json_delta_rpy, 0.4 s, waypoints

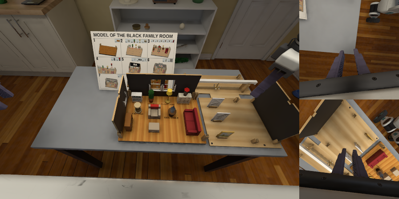R 440 -372 219, 0 0 -100, -59 81 0, 20. L 330 410 286, 0 0 -100, -97 -23 0, 30. Base. Head 2 54. Camera 143 3 564, 59 2 -81, 3 -100 0

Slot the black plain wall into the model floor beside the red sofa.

{"right": {"position": {"x": 0.0, "y": -111.9, "z": -0.6}, "rotation": {"roll": -0.3, "pitch": 0.4, "yaw": -27.4}}, "left": {"position": {"x": -0.5, "y": -0.6, "z": 1.1}, "rotation": {"roll": 0.1, "pitch": 0.0, "yaw": 0.0}}, "base": {"forward": 0.2, "left": 0.0, "turn_left": 0.0}, "head": {"pan": 0.6, "tilt": -0.2}}
